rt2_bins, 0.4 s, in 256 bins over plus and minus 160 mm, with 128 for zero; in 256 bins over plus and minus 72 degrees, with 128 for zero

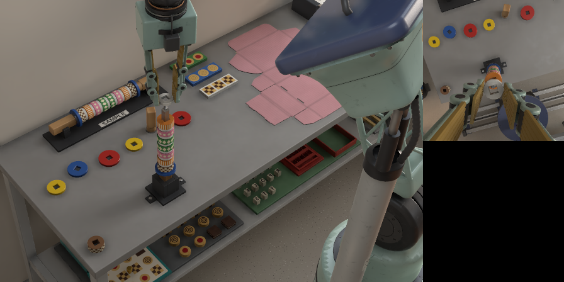R 621 112 355, 0 0 -100, -41 -91 0, 37. Base. Camera -367 886 1463, 51 -48 -71, -65 -76 4

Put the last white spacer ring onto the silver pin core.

0 128 128 110 128 128 128 210 128 128 128
